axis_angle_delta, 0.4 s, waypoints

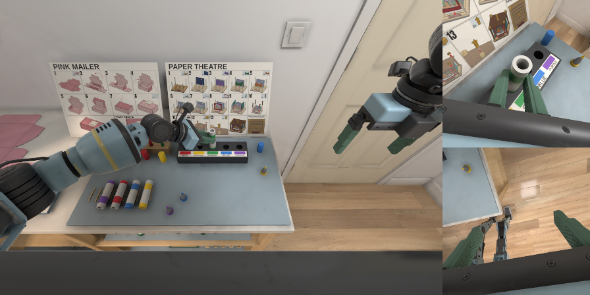R 390 -313 1096, 1 0 -100, 0 -100 0, 110. L 594 42 906, 39 -69 -61, -87 -50 1, 23. Base. Head 0 50. Camera 139 0 1395, 64 0 -77, 0 -100 0

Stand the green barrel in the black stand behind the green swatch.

right position: 0.0 0.0 0.0
left position: 0.0 0.0 -0.7; gripper: 0.0
base: 0.0 0.0 0.0
